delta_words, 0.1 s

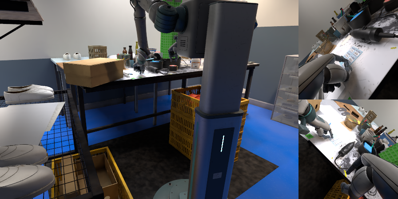R 184 164 1418, 11 99 -13, -63 16 76, 10, tips 15 27 122, 15 68 123, 7 37 87, -9 31 78, -18 32 70. L -60 282 1401, -3 100 8, 31 9 -95, 0, tips 33 -78 94, 28 -110 116, 5 -29 74, -8 -26 69, -19 -28 65. Camera 1083, 0 32 95, 100 -1 0

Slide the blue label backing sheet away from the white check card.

R right 0 tipaway 0 close 1t501500500i500500500m500500500r500500499l500500500 L right 5 down 2 near 19 tipnear 1 cw 9 tipright 1t500500501i500508503m500500500r499500501l501499501
